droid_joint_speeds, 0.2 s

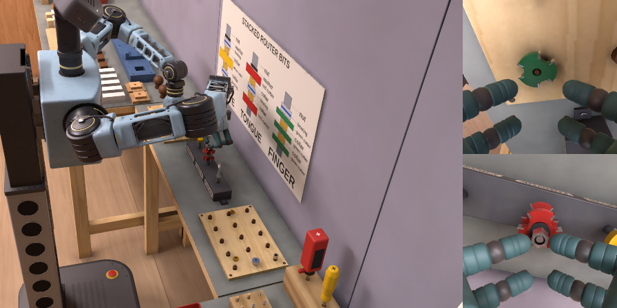R joints 106 16 -109 87 107 -77 -40, 477 -21 104, 0 0 -100, -29 96 0, 13, tips 19 -15 109, 19 15 110, -19 14 109, -19 -14 109. L joints 109 61 -123 120 -83 64 46, 401 206 38, -2 -17 -99, 99 -13 0, 33, tips 19 25 109, 19 -25 110, -19 -24 109, -19 24 109. Torso joints 652. Base. Camera 6 -1347 1044, 31 76 -57, 94 -32 9

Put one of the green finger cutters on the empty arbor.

[-0.10, -0.04, 0.16, 0.06, -0.15, -0.11, -2.01, 0.88, 0.000, 0.000, 0.000, 0.000, 0.000, 0.000, 0.000, 0.000, 0.000, 0.000, 0.000, 0.000, 0.00, 0.00, 0.00, 0.00, 0.00, 0.01, 0.00, 0.70, 0.000, 0.000, 0.000, 0.000, 0.000, 0.000, 0.000, 0.000, 0.000, 0.000, 0.000, 0.000, -0.002, 0.000, 0.000, 0.00]
